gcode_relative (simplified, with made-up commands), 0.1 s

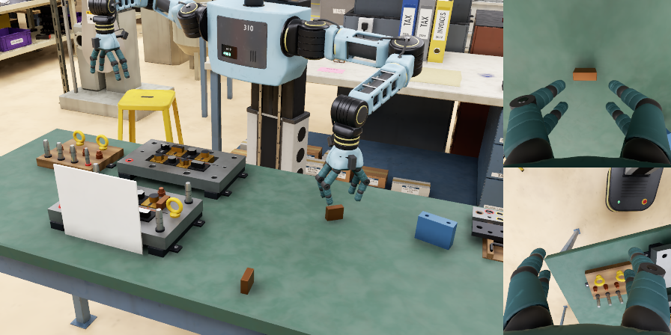R 303 -420 217, 0 0 -100, 0 100 0, 112, tips 19 -66 131, 19 66 131, -19 66 131, -19 -66 131. L 360 504 81, 0 0 -100, -79 62 0, 59, tips 19 38 131, 19 -38 131, -19 -38 131, -19 37 131. Base. Camera 1420 997 717, -73 -53 -44, -59 80 1

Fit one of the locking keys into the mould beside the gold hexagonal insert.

T2 G91 G1 X0.5 Y-0.4 Z-3.8
